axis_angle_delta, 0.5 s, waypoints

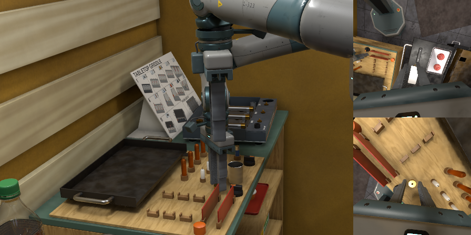R 509 -72 892, 0 0 -100, 34 -94 0, 40. L 542 330 1199, 0 0 -100, 0 100 0, 28. Base. Camera 629 1234 1528, -1 -95 -31, -100 3 -6

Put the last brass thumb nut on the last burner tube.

right position: 0.0 0.0 0.1; gripper: 0.0
left position: 0.0 0.0 0.0
base: 0.0 0.0 0.0
